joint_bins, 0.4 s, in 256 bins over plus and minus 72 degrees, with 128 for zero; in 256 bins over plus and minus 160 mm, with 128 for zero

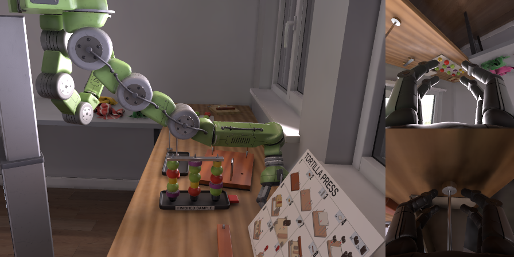R joints 21 43 2 41 114 108 152, 545 -518 33, -24 -47 -85, 90 -44 -1, 44, tips 18 -30 147, 18 30 146, -18 30 146, -18 -30 147. L joints 38 -20 49 111 147 130 27, 452 411 246, 59 16 -79, -26 97 1, 44, tips 18 30 146, 18 -30 147, -18 -30 147, -18 30 147. Torso joints 739. Base. Camera -172 -1147 585, 51 81 -29, 85 -52 2

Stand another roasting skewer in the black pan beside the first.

128 129 127 126 129 126 130 89 128 128 128 128 128 128 128 128 128 128 128 128 128 128 128 128 128 128 128 89 128 128 128 128 128 128 128 128 128 128 128 128 128 128 128 128
